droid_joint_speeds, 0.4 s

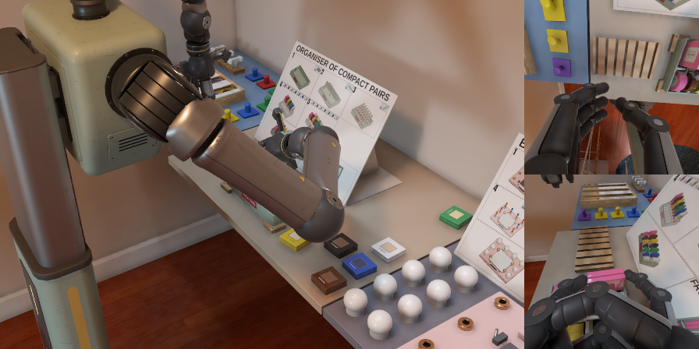R joints 40 30 -64 98 -41 -4 128, 489 102 88, 10 85 -52, 99 -8 7, 51, tips 0 -43 139, 23 -44 48, 0 26 149, -23 -45 45. L joints 116 59 -125 129 -72 2 -113, 405 292 166, 0 0 -100, 1 -100 0, 10, tips 0 15 145, 23 -13 147, 0 -13 147, -23 -13 146. Torso joints 775. Base. Camera -323 -1212 1020, 43 72 -55, 85 -53 -3

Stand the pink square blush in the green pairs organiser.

[0.02, -0.01, -0.06, -0.08, 0.02, 0.06, 0.02, 0.71, 0.000, 0.000, 0.000, 0.000, 0.000, 0.000, 0.000, 0.000, 0.000, 0.000, 0.000, 0.000, 0.00, 0.00, 0.00, 0.00, 0.00, 0.00, 0.00, 0.92, 0.000, 0.000, 0.000, 0.000, 0.000, 0.000, 0.000, 0.000, 0.000, 0.000, 0.000, 0.000, 0.000, 0.000, 0.000, 0.000]
